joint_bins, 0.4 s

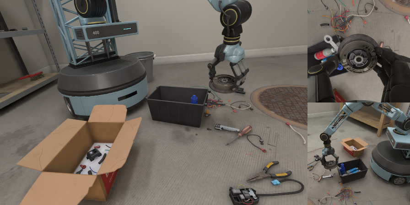R joints -21 60 -7 81 25 45 -2, 767 269 255, -13 17 -98, 99 2 -13, 104, tips 0 -64 176, 30 51 178, 0 63 178, -30 55 178. Torso joints 10. Camera 1108 -442 532, -70 55 -45, 65 75 -9

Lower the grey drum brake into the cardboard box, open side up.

148 111 123 170 139 102 115 149 128 128 128 128 128 128 128 128 128 128 128 128 129
